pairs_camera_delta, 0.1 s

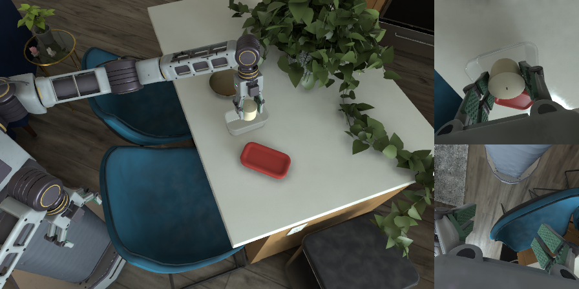R -369 204 810, -1 50 87, 40 -79 46, 112. L 112 -126 1062, 9 65 75, 93 -32 16, 58. Camera 1876, 1 -50 -87

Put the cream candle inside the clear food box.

R: position x=+0 y=+0 z=+0 | L: position x=+0 y=+14 z=+23 rotation rx=-0.1 ry=-0.6 rz=+0.4 grip=-12
